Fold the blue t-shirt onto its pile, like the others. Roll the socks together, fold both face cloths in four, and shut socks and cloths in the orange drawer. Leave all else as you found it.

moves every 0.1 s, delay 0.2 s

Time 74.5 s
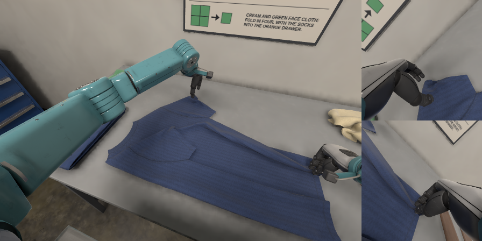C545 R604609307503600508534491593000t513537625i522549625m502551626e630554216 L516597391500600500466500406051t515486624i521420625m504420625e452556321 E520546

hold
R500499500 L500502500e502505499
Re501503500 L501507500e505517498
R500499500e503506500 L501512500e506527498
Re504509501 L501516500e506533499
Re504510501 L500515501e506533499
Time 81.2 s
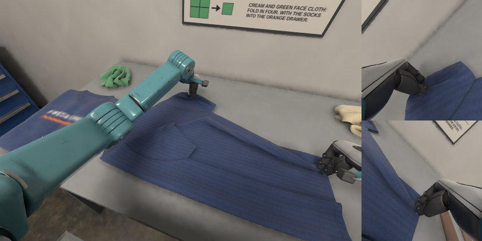C545 R602600303503600508534491594000t513537625i522549625m502551626e630551213 L513602390501600503466503406000t515462625i522448626m505451625e454571315 E520546

L495484496502500500500
L497487497
L498492497501500499500
L499495499
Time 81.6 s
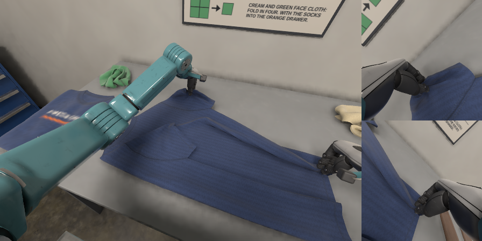C545 R602600303503600508534491593000t513537625i522549625m502551626e630551213 L511595389502600506466506406000t515461625i522448626m505451625e451571315 E520546

L499499500500500500500
hold
hold
hold
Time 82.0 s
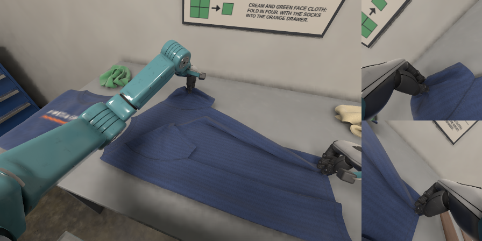C545 R602600303503600508534491594000t513537625i522549625m502551626e630551213 L510593388502600507466507406000t515461625i522448626m505451625e450571315 E520546

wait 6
L498499496
L495499492501500500500
L493498489502500499500
L492498486502500499500
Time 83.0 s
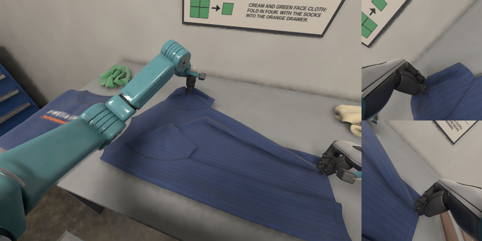C545 R602600303503600508534491594000t513537625i522549625m502551626e630551213 L509593387502600507466508406000t515461625i522448626m505451625e449572315 E520546

L490497485502500499500
L490497484502500500500
L490498484502500500500
L492498485502500499500
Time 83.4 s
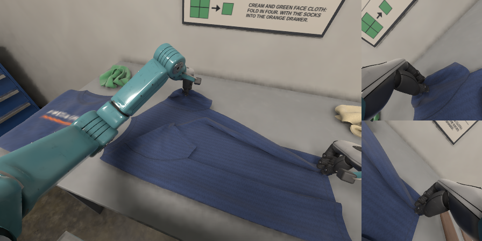C545 R602600303503600508534491594000t513537625i522549625m502551626e630551213 L505592381504599511466511407000t515461625i522448626m505451625e442577312 E520546

L493498488
L495498492
L497499496500500500500
hold
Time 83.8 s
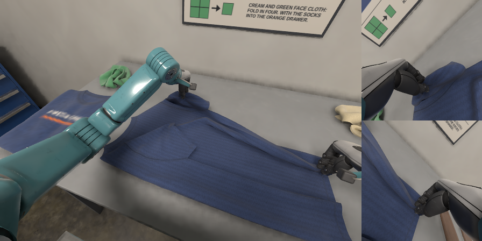C545 R602600303503600508534491594000t513537625i522549625m502551626e630551213 L502591376505599513467514407000t515461625i522448626m505451625e438580310 E520546

hold
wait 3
R500501500 L500497500
Re499496500 L500493500e505498496
Re498493499 L500488500e508494493
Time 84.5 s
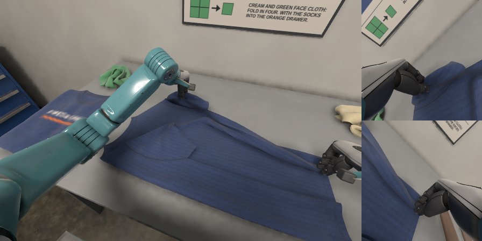C545 R602600303503600508534491593000t513537625i522549625m502551626e630551213 L502591375505599513467514407000t515461625i522448626m505451625e438580310 E520546

Re496490499 L500485499e507489492
R500502499e496489499 L500483499501500500500e506485492
Re496488499 L500482500e506483492
Re495488499 L500482500e507482493
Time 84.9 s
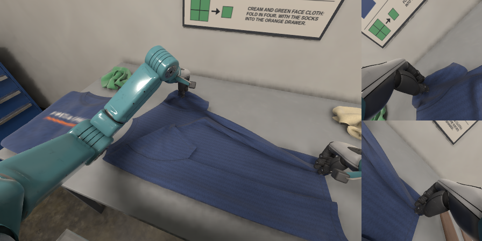C545 R603604305503600508534491594000t513537625i522549625m502551626e630552214 L503590377505599513466514407000t515461625i522448626m505451625e441581310 E520546

R500500500e495489500 L500483500e507482493
Re496490500 L500485501e506484494
Re497492500 L500488500e506488495
R500500500e498494500 L500492500e506492496
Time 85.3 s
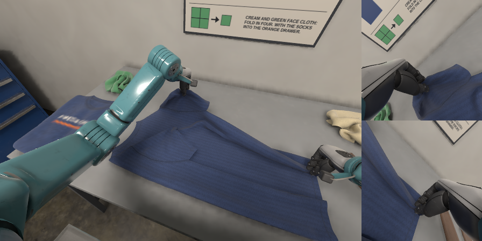C545 R604614309503600508534491594000t513537625i522549625m502551626e629555218 L504591381505599514466514407000t515461625i522448626m505451625e446581310 E520546

Le506497497
L500499501500500500500
hold
hold
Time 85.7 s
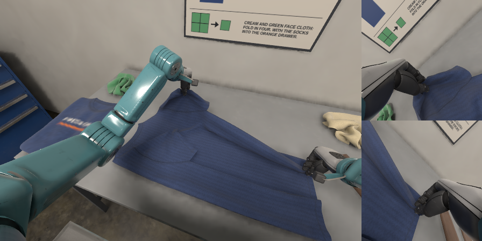C545 R605617310503600508534491594000t513537625i522549625m502551626e629557219 L505592382505599513466514407000t515461625i522448626m505451625e448583310 E520546

hold
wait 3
R501500501 B499500500
R501500503 B497500500
R502499506 B494500500
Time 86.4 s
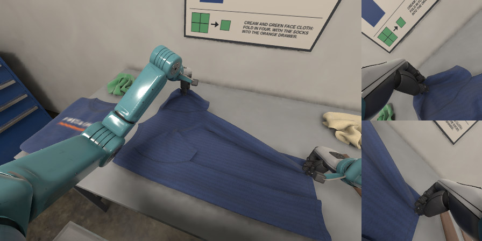C545 R605617310503600508534491594000t513537625i522549625m502551626e629557219 L505591382505599513466514407000t515461625i522448626m505451625e448583310 E520546

R502499508 B492500500
R503500509 L500499499 B490500500
R504500511 B488500500
R505499513 B487500500
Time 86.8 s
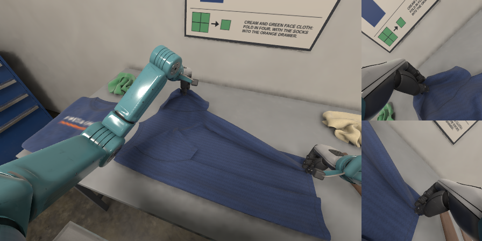C545 R606617313503600508534491594000t513537625i522549625m502551626e628558221 L505591382505599513466514407000t515461625i522448626m505451625e448583309 E520546

R505499513 B486500500
R505500514 B485500500
R505500515 B485500500
R506500515 B485500500
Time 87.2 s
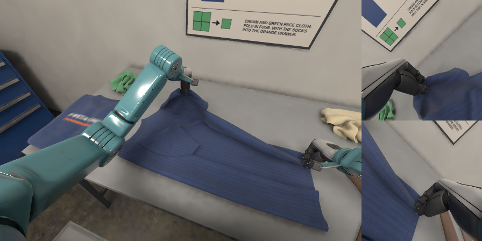C545 R608617318503600508534491594000t513537625i522549625m502551626e627558225 L505591382505599513467514407000t515461625i522448626m505451625e448583309 E520546

R506500515 B485500500
R505500514 B486500500
R505500513 L500500500 B487500500
R505500512 B488500500
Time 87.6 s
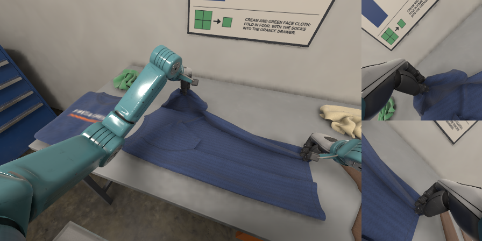C545 R610617324503600508534491594000t513537625i522549625m502551626e626559230 L505591382505599513466514407000t515461625i522448626m505451625e448583309 E520546

R504500511 B489500500
R503500509 B491500500
R502500506 B493500500
R502500504 B495500500
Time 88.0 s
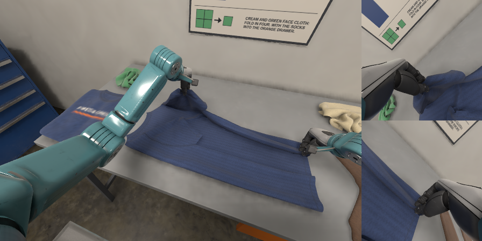C545 R612617329503600508534491594000t513537625i522549625m502551626e624559234 L505591382505599513466514407000t515461625i522448626m505451625e448583310 E520546

R501500502
hold
hold
hold
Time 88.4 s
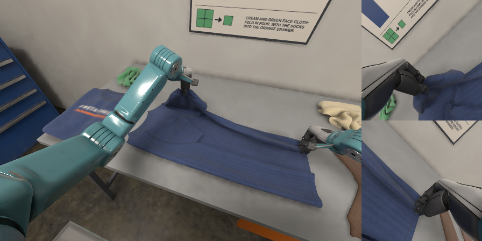C545 R612617331503600508534491594000t513537625i522549625m502551626e624559235 L505591382505599514466514407000t515461625i522448626m505451625e448583310 E520546

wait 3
R500500500
L500500499
L498502495
L496503489501500500500
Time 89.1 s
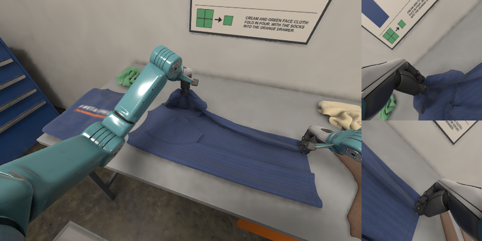C545 R612617331503600508534491593000t513537625i522549625m502551626e624559235 L505591382505599513466514407000t515461625i522448626m505451625e448583310 E520546

L494506484502500499500
L492508481502500499500
L492509480502500499500
L493510480502500499500
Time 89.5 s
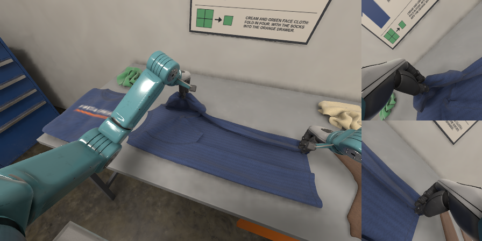C545 R612617331503600508534491594000t513537625i522549625m502551626e624559235 L502594376506599516467517407000t515461625i522448626m505451625e444588306 E520546

L493511481502500500500
L493512481502500500500
L494513482502500499500
L494513483502500499500
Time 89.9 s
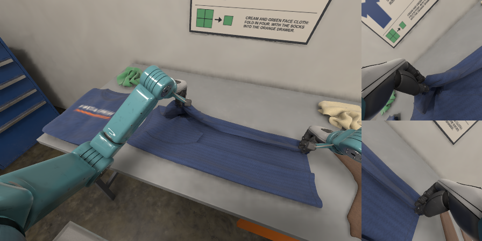C545 R612617331503600508534491594000t513537625i522549625m502551626e624559235 L499598368507598519467520408000t515461625i522448626m505451625e438594300 E520546

L494514484502500499500
L494515485
L495516486501500500500
L495517486
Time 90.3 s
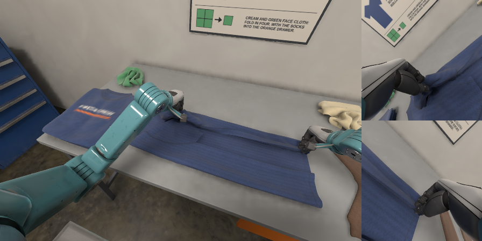C545 R612617331503600508534491594000t513537625i522549625m502551626e624559235 L497604361508597522467524409000t515461625i522448626m505451625e433599292 E520546

L495519486501500500500
L495519488501500500500
L497516491
L498511494501500499500
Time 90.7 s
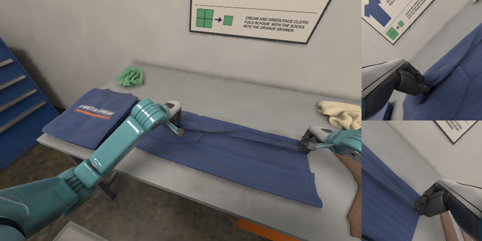C545 R612617331503600508534491594000t513537625i522549625m502551626e624559235 L495611356508597523467525409000t515461625i522448626m505451625e429602287 E520546

L499506497
hold
L500500500
hold
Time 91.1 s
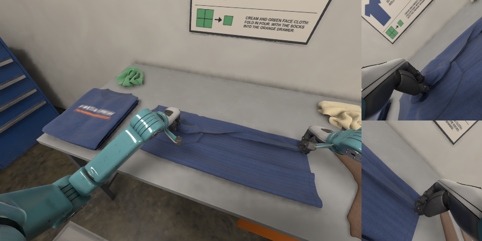C545 R612617331503600508534491594000t513537625i522549625m502551626e624559235 L494615354509597525467526409000t515461625i522448626m505451625e427604282 E520546

hold
Rt507543477i496474486 L500501500t505458477i496528485
R500501500t505531485i498485492m502494495 L500503500t503471486i498517492m500504496
R499502499t503504496i499509500m501511499 L500504499t501498497i499496499m499487500
R499503499501500500500t502485500i500522501m501517500 L500504498t500518499i500481499m499481500
R499502498t503479500i502521500m501521500 L499504498t501522500i502479500m500477501
R498501498501499500500i501519499 L499503497t500521500i501481499m500484500
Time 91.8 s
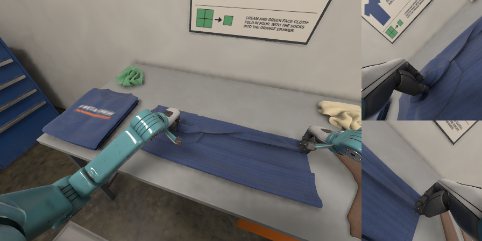C545 R612617331503600509534491593002t513539623i520554625m503557625e624560234 L494616353509597525467526409002t515461624i520444626m504444624e426605281 E520546

R498501497t500491500i500508499m501507500 L499502497499500501500t500508500i500493499m500493500
R498501496t500498500i500503500 L498501496
R498501494 L498500494498500500500t500499500i500501500
R497501493t500501500i500499500 L497500493498500500500
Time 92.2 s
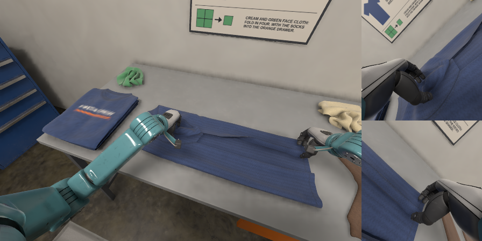C545 R612618330503599510534490594041t515519624i521575625m504575625e625560233 L494617352508597524467525409042t515482624i521425625m504425625e426605281 E520546

R497501493i500499500 L498499493498500501500
R498501494 L498499494498500501500
R498497496 L499497497498500501500
R498493499501500499500 L499493500
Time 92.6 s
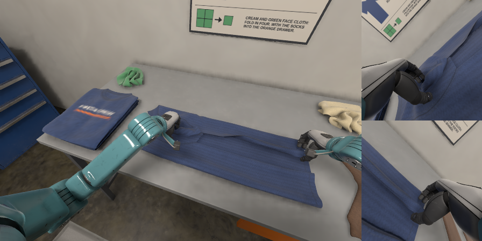C545 R610618327503599510534490594041t515519624i521575625m504575625e625560231 L493617350508597522467523408041t515481624i521425625m504425625e425605280 E520546

R495485502502500499500 L500486502
R491480504503500499500 L501481503
R488483506503500499500 L502484505
R485489509504500499500 L503489507501500500500
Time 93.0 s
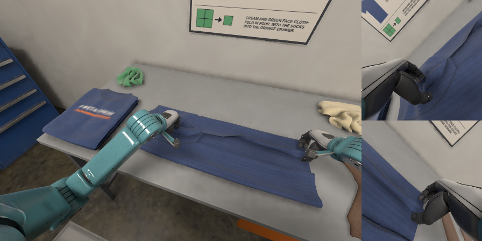C545 R609614327504599512533487593040t515519624i521574625m504575625e626559231 L493613349507598520467521408041t515481624i521425625m504425625e427604283 E520546

R479493513504500499500 L504494511502500499500
R472495517505500498500 L505496514502500499500
R467497521505500498500 L506497518502500499500
R464498522505500498500 L507497519502500499500
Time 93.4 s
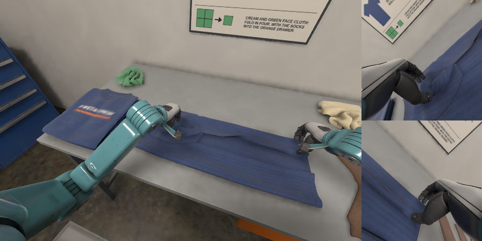C545 R601609331506598517533482592040t515519624i521574625m504575625e623560236 L494608353508597522467523408041t515481624i521425625m504425625e429603286 E520546

R469499519 L507498517e504495510
R476500514502500499500 L505499512501500500500
R488500508 L502500507
R496500503501500500500 L501500502501500500500
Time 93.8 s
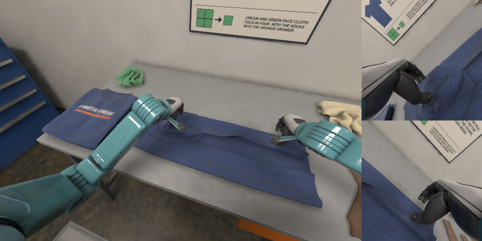C545 R588609340508597523533476591040t515519624i521574625m504575625e617564246 L497607360509597523467525409041t515481624i521425625m504425625e432600290 E520546

hold
hold
R492500504499500500500t500503500i500498500m500497500 L501501503499500500500t500498500i500502500m500502500
R484500509497500501500t500509500i500492500m500492500 L502502506497500501500t500492500i500507500m500508500
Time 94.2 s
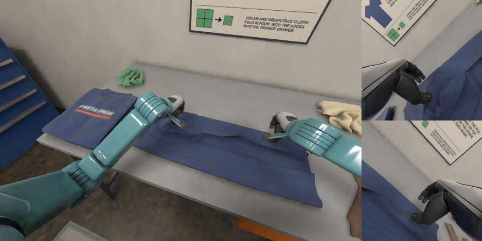C545 R586609341509597524533474591040t515519624i521574625m504575625e616564247 L497607361508597524467526409041t515481624i521425625m504425625e432600291 E520546

R476501515494500502500t500512500i500488500m500488500 L503502510496500501500t500489500i500511500m500512500
R471502518493500502500t500511500i500489500m500489500 L504503512495500502500t500489500i500511500m500512500
R470503517493500502500t501509498i500494499m500497499 L504504512494500502500t500497500i500502500m500501500
R472503516493500503500t500500499i500498500m500499500 L504505510494500502500t501485496i500509497m500504498
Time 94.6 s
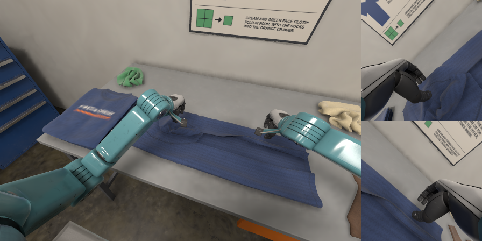C545 R578609346507598518533481592022t515529625i521565625m504565625e609564256 L498608364507598520467521408023t515473624i521434625m504435625e435599294 E520546

R475504514493500503500t500502499i500498499m500499499 L504505509494500502500t500498500i500503500m500502500
R478504513493500503500t501514496i499490497m500494499 L503505508494500502500t499500500i500500501m500501500
R482505511493500503500t500498501i500499500m500499500 L502506507494500502500t501489496i499507498m500505499
R485505508494500502500t499500500i500500501m499500500 L502507505495500502500t500502501i500500501m500501500
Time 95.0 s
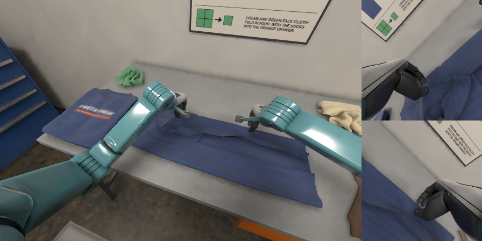C545 R567610351503600509534490594014t516533623i521561625m504562625e601563264 L500610368504599512467513407008t516463623i521441624m504439624e438596297 E520546

R488507506495500502500t501508497i500494498m500496499 L502508503496500501500t500496499i500504499m500502500
R490510505496500501500t500501500i500501500m500500501 L501510502497500501500t499507503i501496502m500498501
R491513504497500501500t501506499i500497499m500498500 L500511502498500501500
R492514503498500501500t499492503i500506502m500502501 L500512502498500501500i500497501
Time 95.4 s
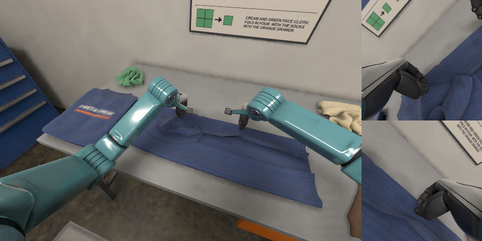C545 R561613354500600499534501594005t516538622i521556624m504559624e593563270 L500613370502600504466505406006t516462623i521442625m504441625e441594300 E520546

R494513503498500501500 L500511501
R496510502498500501500 L501508500498500501500
R499506499498500501500 L500506499
R503503496m500501500 L499502497499500500500
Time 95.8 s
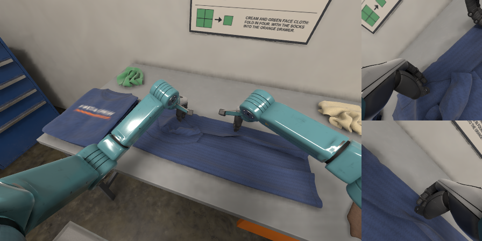C545 R557618356498600495534505594008t515536624i521559625m504559625e588564272 L500618370501600501466502406011t515466625i521440626m504440625e442594300 E520546

R508501492 L497501492499500500500
R512501489 L496501489
R517501486 L496501486499500501500
R519500484 L495500485
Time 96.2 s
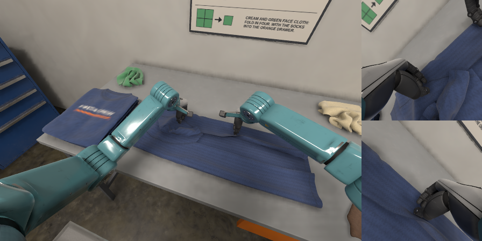C545 R559620354498600494534507594012t515534624i521560625m504560625e591565270 L500619368500600499466499406012t515466625i521440626m504440625e441596298 E520546

R521500484 L495501484498500500500
R522500485 L495500484498500500500
R522500486 L496500486
R523500487 L496500488499500501500
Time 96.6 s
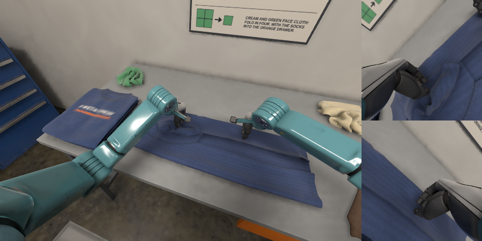C545 R567620347498600494534507594012t515534624i521560625m504560625e600565264 L498620362499600497466497406012t515466625i521440626m504440625e438598295 E520546

R524500488 L496500490
R526500489 L496500491498500501500
R528500489 L497500492
R529500488 L497500492
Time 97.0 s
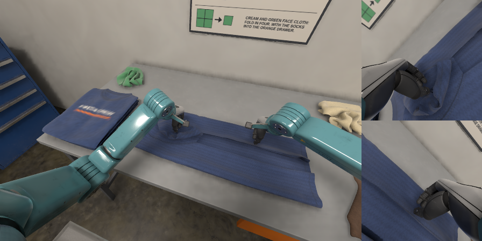C545 R577620342498600494534507594012t515534624i521560625m504560625e608564257 L496619356498600496466496406012t515466625i521440626m504440625e436599293 E520546

R530500488 L497500491499500500500
R530500488 L497500491498500500500
R529500488 L497500492
R527500488 L497501491499500501500
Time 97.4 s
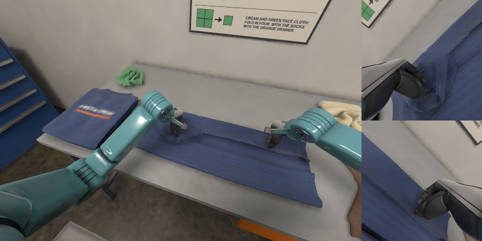C545 R590620337497600494534507594012t515534624i521560625m504560625e615563250 L495619353498600494466494406012t515466625i521440626m504440625e435600292 E520546

R524500489 L496500490499500501500
R522500489 L496500489498500501500
R518500488 L495500487
R514500485 L493501485498500501500
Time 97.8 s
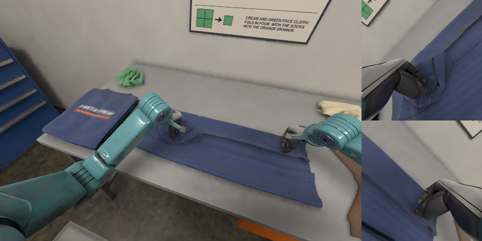C545 R599620333497600494534507594012t515534624i521560625m504560625e619562244 L493620349497600493466493406012t515466625i521440626m504440625e434601291 E520546

R510500482 L492500484498500501500
R508500479 L491500483497500501500
R507500479 L491500483
R506499481 L491499484498500501500
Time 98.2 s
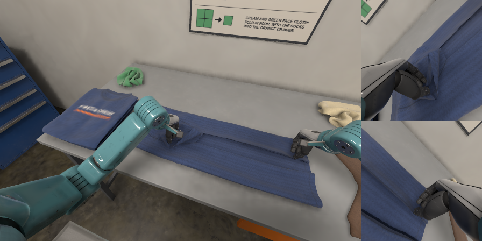C545 R606620325498600494534507594012t515534624i521560625m504560625e624560235 L490620342496599490466489406012t515466625i521440626m504440625e430602287 E520546

R506494484 L491493485
R507486488 L491485487
R507474491 L492474491499500500500
R506466492 L493464495e501488519
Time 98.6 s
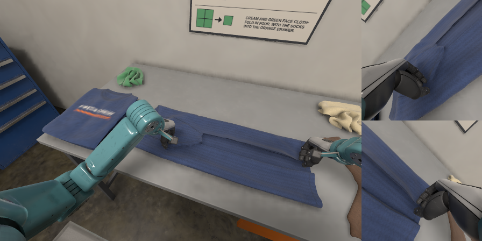C545 R609618317498600494534507594012t515534624i521560625m504560625e627558228 L486617335495599488467487407012t515466625i521440626m504440625e427603285 E520546

R505462492 L492459500e494478530
R504462491 L489459505e488471534
R503469493 L490466507e486471530
R502478495 L492475506e487475522
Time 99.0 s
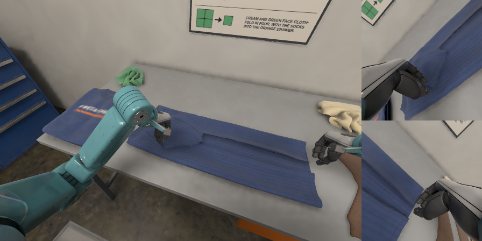C545 R611604314498600494534507594012t515534624i521560625m504561625e629552224 L483602334496599488466487407012t515466625i521440626m504440625e425595295 E520546

R502488498 L496487504e492485512
hold
R500500500
hold
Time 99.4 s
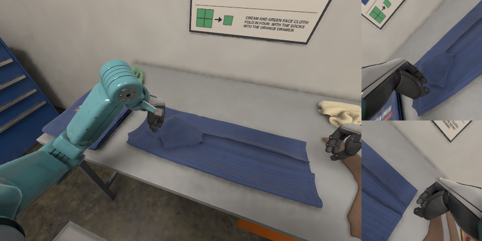C545 R612596312498600494534507594012t515534624i521560625m504561625e630549223 L480594336495599487467486407012t515466625i521440626m504440625e421588301 E520546

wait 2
E507499
E529495
E560490
E593483
